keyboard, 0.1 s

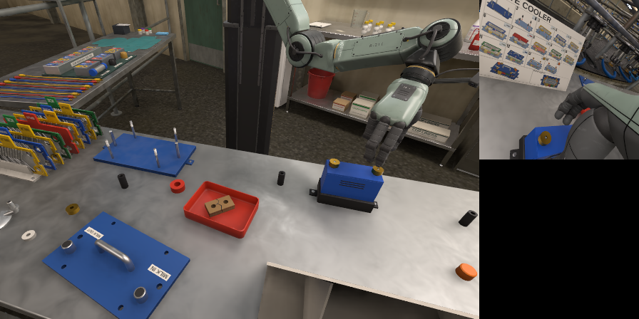R 364 344 481, 2 100 -2, -77 0 -63, 70, tips 19 12 149, 31 101 150, 8 101 150, -14 48 80. Camera 518, 1 62 79, 100 -2 0

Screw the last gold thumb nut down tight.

> d4 r16 w13 k1 l1
